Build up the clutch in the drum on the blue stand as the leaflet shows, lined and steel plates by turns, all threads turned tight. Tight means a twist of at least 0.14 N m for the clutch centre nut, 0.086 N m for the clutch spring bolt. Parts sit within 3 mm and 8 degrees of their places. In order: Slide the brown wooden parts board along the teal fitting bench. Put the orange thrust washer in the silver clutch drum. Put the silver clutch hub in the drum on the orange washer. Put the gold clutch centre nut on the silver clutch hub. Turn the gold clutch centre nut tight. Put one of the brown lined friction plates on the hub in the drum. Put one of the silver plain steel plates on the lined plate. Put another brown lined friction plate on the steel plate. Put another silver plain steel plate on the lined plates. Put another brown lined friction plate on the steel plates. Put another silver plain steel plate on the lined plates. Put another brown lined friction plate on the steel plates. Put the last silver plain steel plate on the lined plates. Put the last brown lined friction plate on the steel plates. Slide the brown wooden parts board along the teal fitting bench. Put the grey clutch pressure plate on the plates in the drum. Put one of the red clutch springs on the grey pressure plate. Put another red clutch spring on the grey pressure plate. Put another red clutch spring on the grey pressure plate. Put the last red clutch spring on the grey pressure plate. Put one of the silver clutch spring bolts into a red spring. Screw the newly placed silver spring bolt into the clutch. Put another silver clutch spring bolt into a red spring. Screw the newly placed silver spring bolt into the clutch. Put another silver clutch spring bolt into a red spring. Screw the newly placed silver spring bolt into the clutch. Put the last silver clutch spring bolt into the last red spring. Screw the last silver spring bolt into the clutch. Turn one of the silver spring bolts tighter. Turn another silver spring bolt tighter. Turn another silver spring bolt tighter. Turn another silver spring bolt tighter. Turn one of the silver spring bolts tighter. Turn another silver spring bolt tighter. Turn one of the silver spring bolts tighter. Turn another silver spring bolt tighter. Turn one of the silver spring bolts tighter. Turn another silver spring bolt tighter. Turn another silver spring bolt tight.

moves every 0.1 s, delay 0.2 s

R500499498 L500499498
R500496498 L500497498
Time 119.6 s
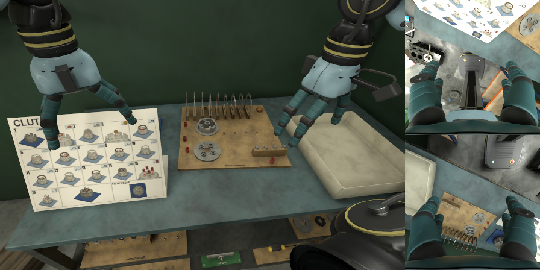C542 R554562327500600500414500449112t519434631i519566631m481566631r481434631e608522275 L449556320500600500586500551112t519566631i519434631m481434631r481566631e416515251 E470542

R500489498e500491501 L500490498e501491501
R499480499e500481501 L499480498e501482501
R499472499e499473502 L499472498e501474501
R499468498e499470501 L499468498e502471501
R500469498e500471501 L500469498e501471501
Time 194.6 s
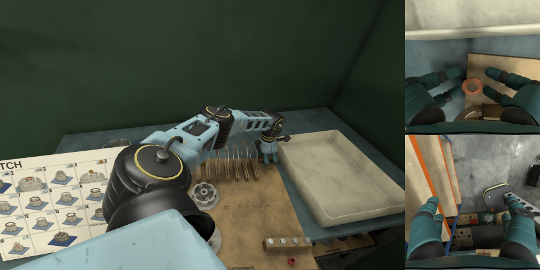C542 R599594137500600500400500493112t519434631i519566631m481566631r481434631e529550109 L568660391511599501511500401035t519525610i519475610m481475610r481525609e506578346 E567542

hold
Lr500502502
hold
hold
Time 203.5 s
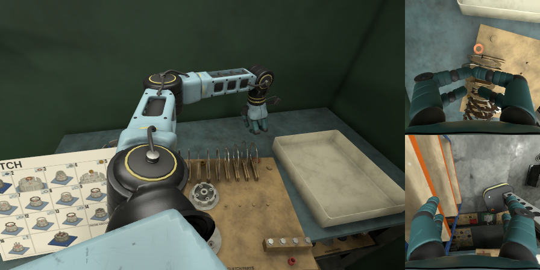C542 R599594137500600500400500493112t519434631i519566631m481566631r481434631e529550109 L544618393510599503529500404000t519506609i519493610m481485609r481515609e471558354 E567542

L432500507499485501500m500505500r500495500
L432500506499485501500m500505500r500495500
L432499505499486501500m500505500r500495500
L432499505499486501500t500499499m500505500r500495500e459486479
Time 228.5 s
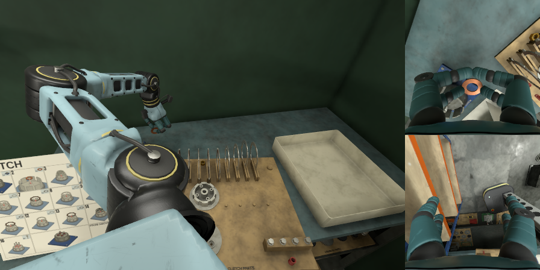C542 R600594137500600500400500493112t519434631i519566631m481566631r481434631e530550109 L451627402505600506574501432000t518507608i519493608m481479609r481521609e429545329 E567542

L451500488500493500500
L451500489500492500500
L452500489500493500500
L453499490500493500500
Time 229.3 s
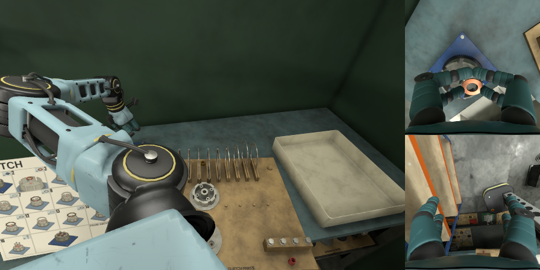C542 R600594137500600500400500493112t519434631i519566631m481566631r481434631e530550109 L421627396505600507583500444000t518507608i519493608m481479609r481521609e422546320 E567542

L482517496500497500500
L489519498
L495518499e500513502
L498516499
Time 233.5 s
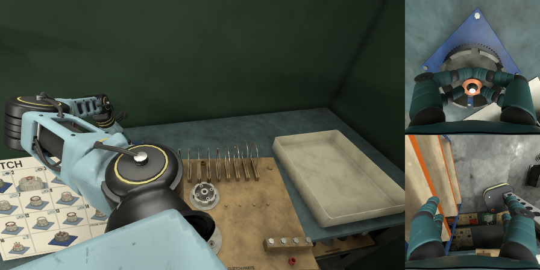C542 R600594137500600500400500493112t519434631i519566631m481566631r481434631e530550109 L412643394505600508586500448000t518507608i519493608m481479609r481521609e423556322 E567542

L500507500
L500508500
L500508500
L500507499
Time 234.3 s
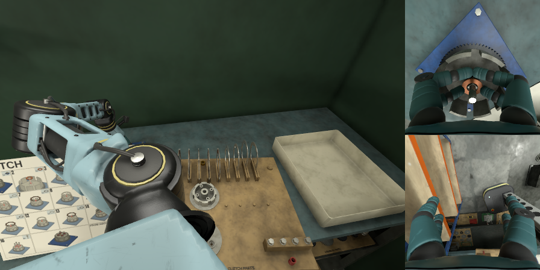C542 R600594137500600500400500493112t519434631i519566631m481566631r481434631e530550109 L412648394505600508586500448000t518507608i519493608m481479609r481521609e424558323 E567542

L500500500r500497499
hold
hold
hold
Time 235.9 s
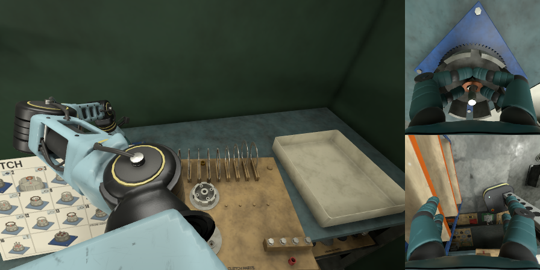C542 R600594137500600500400500493112t519434631i519566631m481566631r481434631e530550109 L412648394505600508586500448000t518507608i519493608m481479609r481521609e424558323 E567542

Lt500516501i500484501m500496501r500504500
hold
Lt500505500
L500498500i500498500
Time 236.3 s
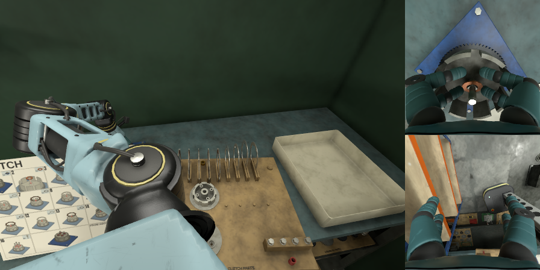C542 R600594137500600500400500493112t519434631i519566631m481566631r481434631e530550109 L412648394505600508586500448027t518522610i519479609m481476609r481523609e424558323 E567542

L500490500
L500481500
L501468500
L500458499
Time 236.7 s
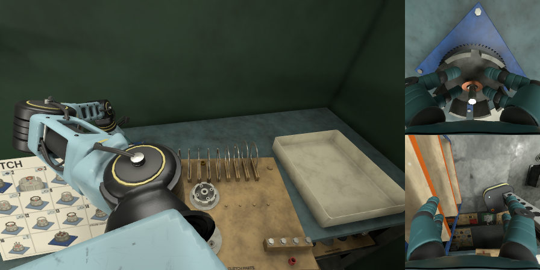C542 R600594137500600500400500493112t519434631i519566631m481566631r481434631e530550109 L412647394505600508586500448033t518525610i519475609m481475610r481525609e423557322 E567542

L501451499
L501449500
L501455500
L500464500
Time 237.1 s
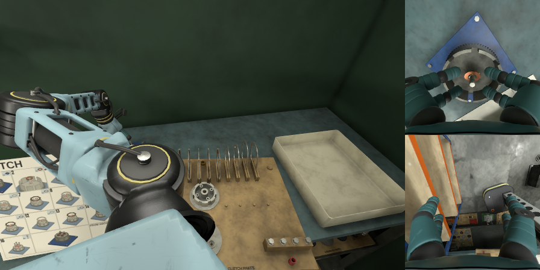C542 R600594137500600500400500493112t519434631i519566631m481566631r481434631e530550109 L412634394505600508586500448033t518525610i519475609m481475610r481525609e422549319 E567542

L500477500
hold
hold
hold
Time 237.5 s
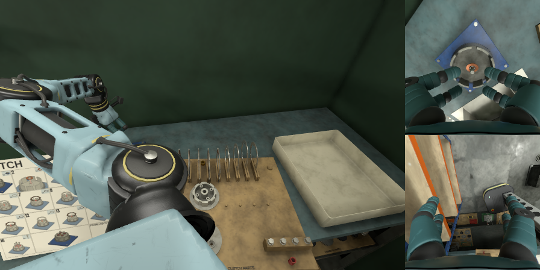C541 R600594137500600500400500493112t519434631i519566631m481566631r481434631e530550109 L412624394505600508586500448033t518525610i519475609m481475610r481525609e421545318 E567542

hold
B500500501
B502498511
B505495528
B509492545
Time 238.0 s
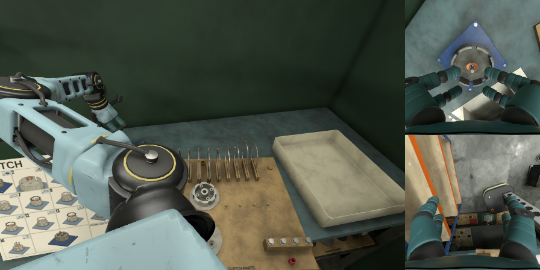C542 R600594137500600500400500493112t519434631i519566631m481566631r481434631e531550109 L412623394505600508586500448033t518525610i519475609m481475610r481525609e421544317 E567542

B511490554
B511490554
B508492544
L500500500 B505495526
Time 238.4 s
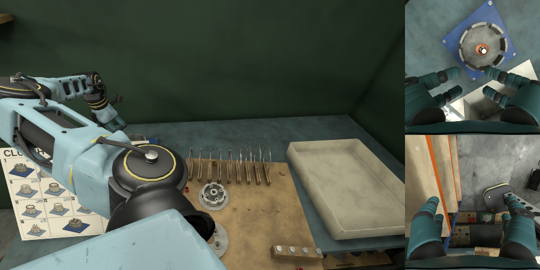C542 R600594137500600500400500493112t519434631i519566631m481566631r481434631e533550110 L412623394505600508586500448033t518525610i519475609m481475610r481525609e420544316 E567542

hold
hold
hold
hold
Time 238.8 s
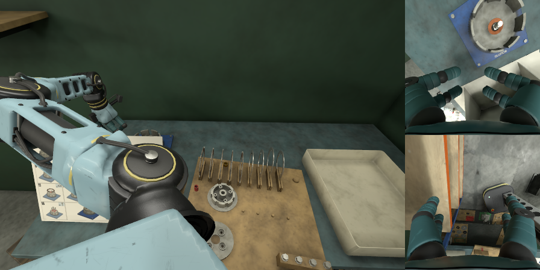C541 R600594137499600500400499493112t519434631i519566631m481566631r481434631e530550109 L412623394505600508586500448033t518525610i519475609m481475610r481525609e421544318 E567542

hold
hold
hold
hold
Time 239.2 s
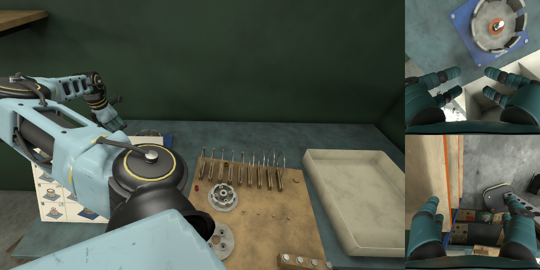C542 R600594137500600500400500493112t519434631i519566631m481566631r481434631e530550109 L412623394505600508586500448033t518525610i519475609m481475610r481525609e421544318 E567542

L505491499500503500500t500503503i500496503m500497503r500503503
L513484498500508501500t500515514i500483517m500483517r500517517
L531484500500519502500t500526520i500470521m500470521r500530521
L550489504500530503500t500537517i500466518m500466518r500534518
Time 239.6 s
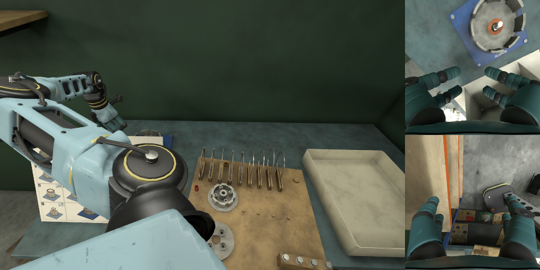C542 R600594137500600500400500493112t519434631i519566631m481566631r481434631e530550109 L413621393505600508584500446041t519529614i519471614m481472614r481528613e421543317 E567542

L566495511500539504500
L577498518500545504500t500516502i500483502m500483502r500517502
L581500521500548504500i500492500e517504528
L583500520500549503500e520508532
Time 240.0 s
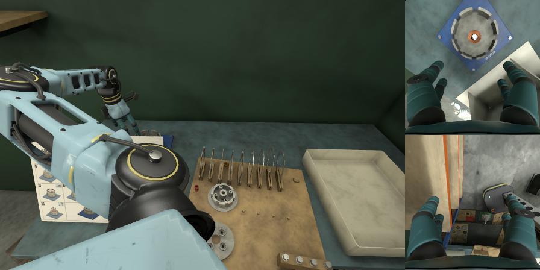C541 R600594137500600500400500493112t519434631i519566631m481566631r481434631e530550109 L430618396504600507560503420110t519565631i519438631m481438632r481562631e424540320 E567542

L582500514500549503500e520508529
L581500505500549503500e519508526
L579500491500549503500
L577499477500549502500
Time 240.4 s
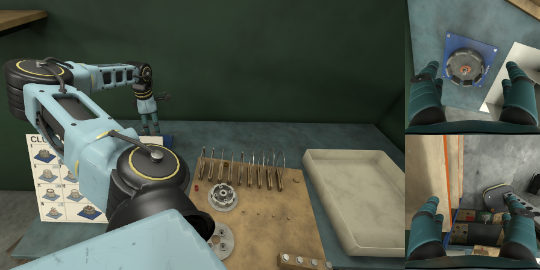C542 R600594137500600500400500493112t519434631i519566631m481566631r481434631e530550109 L459619401502600504504504400112t519566631i519434631m481434631r481566631e430542329 E567542

L574499460500549502500
L571499446499549502500
L569499431499549502500e501496500
L567500419499549502500e501499501
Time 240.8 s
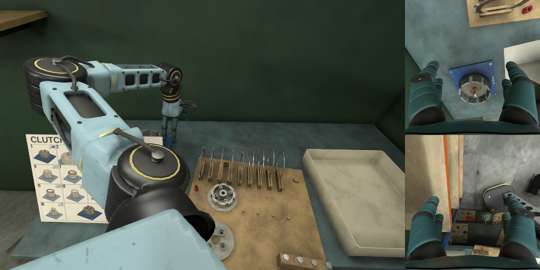C542 R600594137500600500400500493112t519434631i519566631m481566631r481434631e530550109 L479619392501600504459504409112t519566631i519434631m481434631r481566631e432542333 E567542

L566500410498549501500e505501505
L565501407498549501500e510505512
L562509410497548501500e523510523
L559520419497545501500e534517532
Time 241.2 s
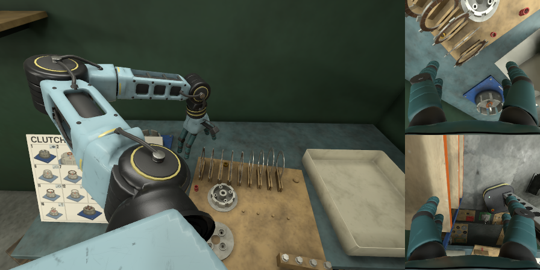C541 R600594137500600500400500493112t519434631i519566631m481566631r481434631e530550109 L500619367500600503419502442112t519566631i519434631m481434631r481566631e434542334 E567542

L547537439497535500500
L533549460498525500500
L518550478
L508542489
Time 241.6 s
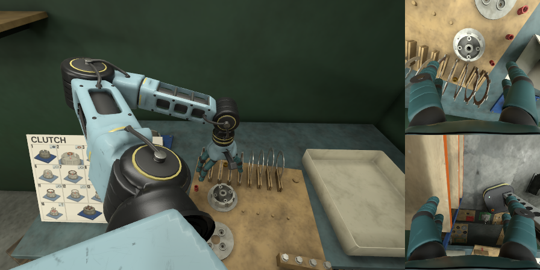C541 R600594137500600500400500493112t519434631i519566631m481566631r481434631e529550109 L516628346499600501402500480112t519566631i519434631m481434631r481566631e444547344 E567542

L502527496499502499500
hold
hold
L499502500
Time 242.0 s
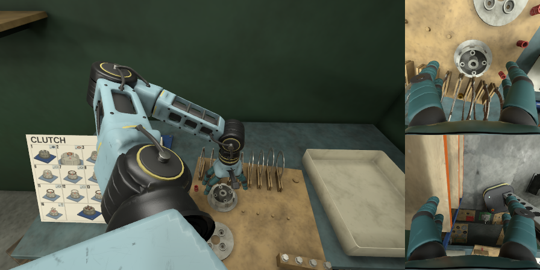C542 R600594137500600500400500493112t519434631i519566631m481566631r481434631e529550109 L518638343500600500401500486112t519566631i519434631m481434631r481566631e449550347 E567542

hold
hold
hold
hold
hold
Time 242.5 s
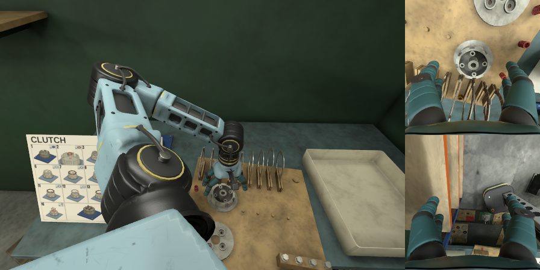C542 R600594137500600500400500493112t519434631i519566631m481566631r481434631e529550109 L518639344500600500401500485112t519566631i519434631m481434631r481566631e449550347 E567542

L498500500
hold
hold
hold
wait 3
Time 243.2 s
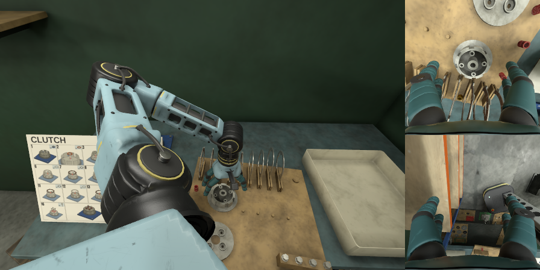C542 R600594137500600500400500493112t519434631i519566631m481566631r481434631e529550109 L518639344500600500401500485112t519566631i519434631m481434631r481566631e449550347 E567542

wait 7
L500488500
L500476500
L500460500
L499450500
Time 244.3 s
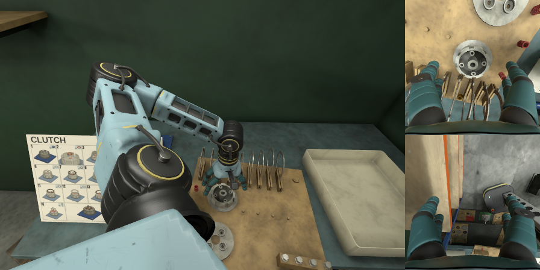C542 R600594137500600500400500493112t519434631i519566631m481566631r481434631e529550109 L518636344500600500401500485112t519566631i519434631m481434631r481566631e448550347 E567542

L499451500
L499458499
L499473500
L499485500e497502498
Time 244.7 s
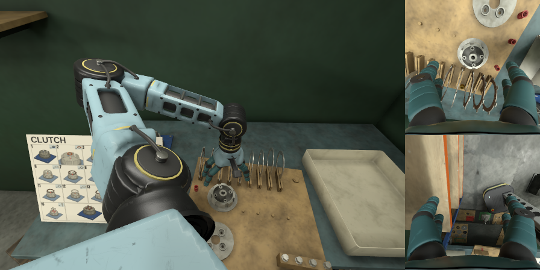C541 R600594137500600500400500493112t519434631i519566631m481566631r481434631e530550109 L518622344500600500401500485112t519566631i519434631m481434631r481566631e444547344 E567542

hold
hold
hold
hold
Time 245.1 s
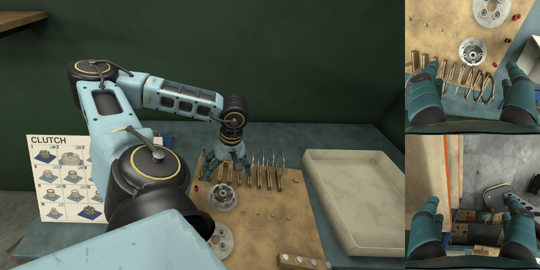C542 R600595137500600500400500493112t519434631i519566631m481566631r481434631e529550109 L518618344500600500401500485112t519566631i519434631m481434631r481566631e443547343 E567542

B500500499
B500501489
B500504472
B500506454
B501507445
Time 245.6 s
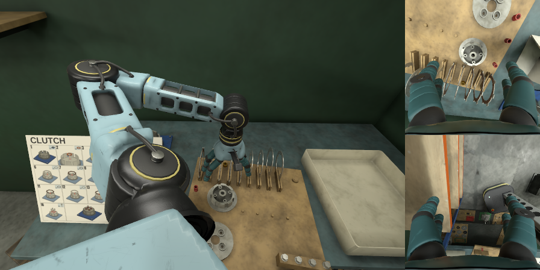C541 R600595137500600500400500493112t519434631i519566631m481566631r481434631e528550109 L518618344500600500401500485112t519566631i519434631m481434631r481566631e445547344 E567542

B501507446
B500506456
B500503474
hold
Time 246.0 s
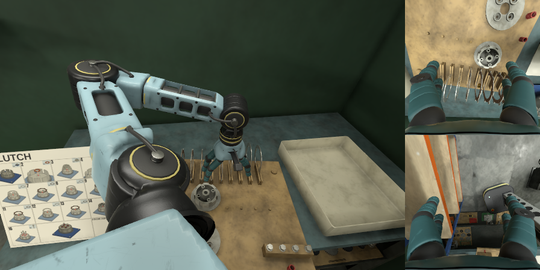C542 R600595137500600500400500493112t519434631i519566631m481566631r481434631e528550109 L518618344500600500401500485112t519566631i519434631m481434631r481566631e445548344 E567542

hold
hold
hold
hold
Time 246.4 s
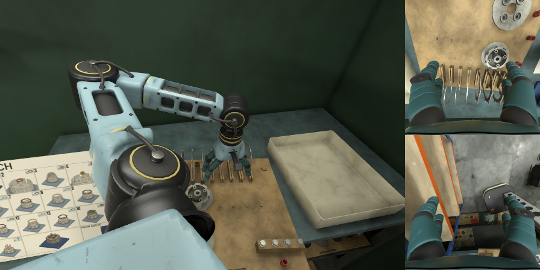C541 R600595137500600500400500493112t519434631i519566631m481566631r481434631e529550109 L518618344500600500401500485112t519566631i519434631m481434631r481566631e443547343 E567542

L508497492
L518493483
L534489472
L546485465
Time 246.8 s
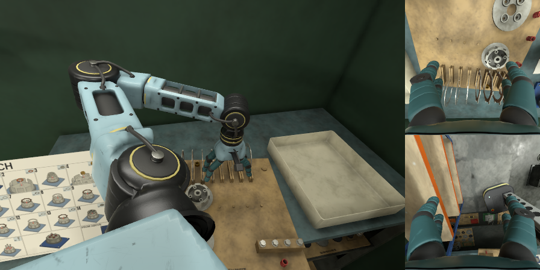C542 R600595137500600500400500493112t519434631i519566631m481566631r481434631e530550109 L520618342500600500401500485112t519566631i519434631m481434631r481566631e445548345 E567542

L554483459
L557481454
L553481449
L548481445
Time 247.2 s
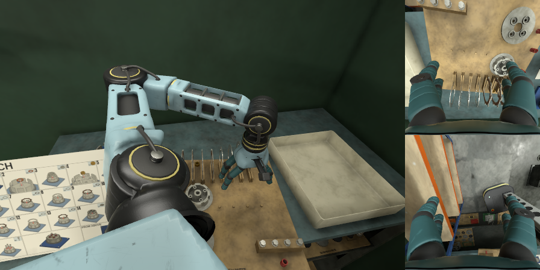C542 R600595137500600500400500493112t519434631i519566631m481566631r481434631e529550109 L535613330500600500401500485112t519566631i519434631m481434631r481566631e462555352 E567542

L540480441e576514502
L533480438
L526480437
L522482438
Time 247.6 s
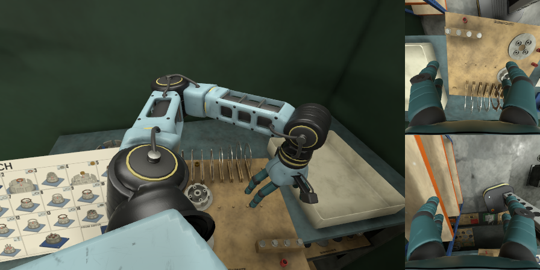C542 R600595137500600500400500493112t519434631i519566631m481566631r481434631e529550109 L549607313500600500401500485112t519566631i519434631m481434631r481566631e486561355 E567542

L519484448
L515488459
L510492475
hold
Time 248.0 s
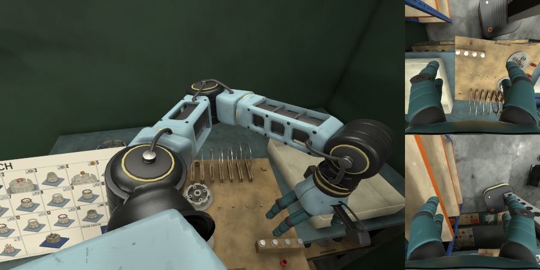C541 R599595137500600500400500493112t519434631i519566631m481566631r481434631e529550110 L556602296500600501401500485112t519566631i519434631m481434631r481566631e505562351 E567542

hold
hold
hold
hold
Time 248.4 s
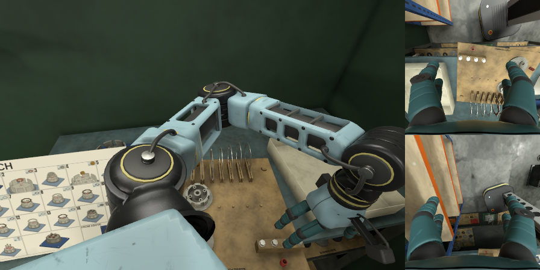C541 R599595137500600500400500493112t519434631i519566631m481566631r481434631e529550109 L558601293500600500401500485112t519566631i519434631m481434631r481566631e508562349 E567542

hold
B494502508
B484506521
B471510536
B461513549
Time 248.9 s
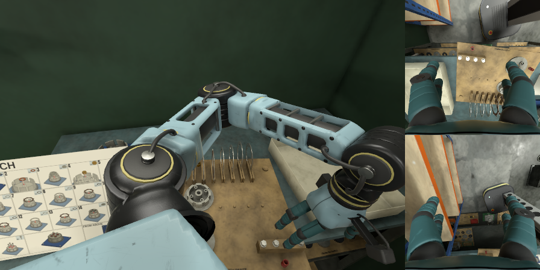C541 R599596137499600500400499493112t519434631i519566631m481566631r481434631e526550110 L557601293499600500401500485112t519566631i519434631m481434631r481566631e506562350 E567542

B452516561
B446518569
B442518573
B441518575
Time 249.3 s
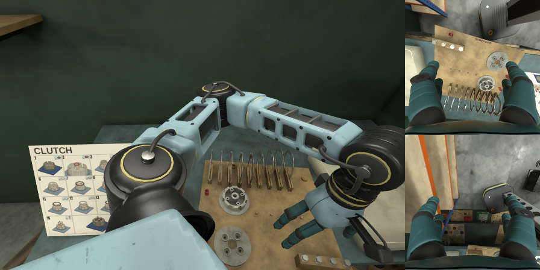C542 R599595136500600500400500493112t519434631i519566631m481566631r481434631e528550109 L557601293500600500401500485112t519566631i519434631m481434631r481566631e508562349 E567542

B442517573
B447516567
B455515557
B464513546
